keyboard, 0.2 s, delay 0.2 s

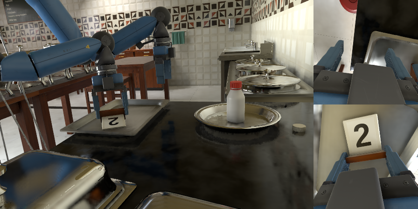R -161 226 764, 5 98 -19, -98 1 -20, 79. L 19 156 955, 0 100 0, -29 0 -96, 94. Camera 259, -2 26 96, 100 7 0

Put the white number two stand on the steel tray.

R> z15
